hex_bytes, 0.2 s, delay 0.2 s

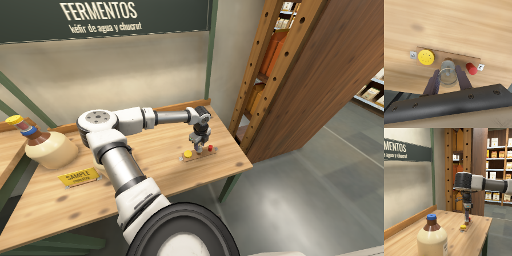R 41 592 434, 0 100 0, 75 0 67, 37. Base. Camera 668, 0 72 70, 100 0 0

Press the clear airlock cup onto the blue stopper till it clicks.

7FF8026D7800800800C15800800800
